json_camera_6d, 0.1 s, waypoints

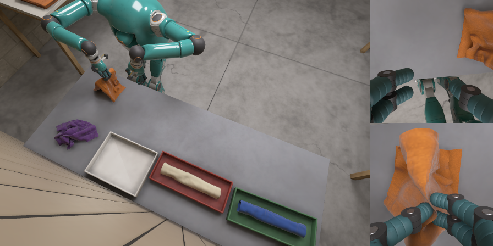R -492 -282 1192, -2 42 91, 89 42 -18, 0, tips 0 -7 143, 12 7 145, -12 6 145. L -285 -257 1118, -26 30 92, -87 -49 -8, 40, tips 0 29 145, 12 -28 147, -12 -28 147. Base. Camera 1116, 2 -42 -91
{"right": {"position": [-0.492, -0.282, 1.192], "rotation": [0.454, -0.804, 0.383, 0.891, 0.418, -0.178], "gripper": 0.000, "thumb": [0.000, -0.007, 0.143], "index": [0.012, 0.007, 0.145], "middle": [-0.012, 0.006, 0.145]}, "left": {"position": [-0.285, -0.257, 1.118], "rotation": [-0.429, 0.818, -0.384, -0.865, -0.494, -0.085], "gripper": 0.040, "thumb": [0.000, 0.029, 0.145], "index": [0.012, -0.028, 0.147], "middle": [-0.012, -0.028, 0.147]}, "base": [0.000, 0.000, 0.000]}

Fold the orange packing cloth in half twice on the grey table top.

{"right": {"position": [-0.493, -0.286, 1.176], "rotation": [0.455, -0.806, 0.379, 0.890, 0.424, -0.168], "gripper": 0.001, "thumb": [0.000, 0.003, 0.138], "index": [0.012, -0.002, 0.141], "middle": [-0.012, -0.001, 0.142]}, "left": {"position": [-0.285, -0.256, 1.119], "rotation": [-0.429, 0.818, -0.384, -0.865, -0.494, -0.085], "gripper": 0.039, "thumb": [0.000, 0.029, 0.145], "index": [0.012, -0.027, 0.147], "middle": [-0.012, -0.028, 0.147]}, "base": [0.000, 0.000, 0.000]}
